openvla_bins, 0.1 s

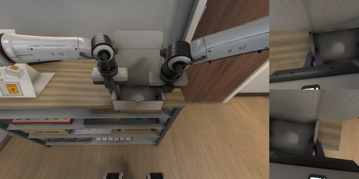R 119 30 509, 0 46 89, 100 0 -1, 9. L -91 31 513, 0 58 82, 100 0 0, 9. Base. Head 0 49. Camera 1241, 0 -66 -75

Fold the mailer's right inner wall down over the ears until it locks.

126 125 131 128 128 128 13 126 125 130 128 128 128 14 128 128 128 128 128
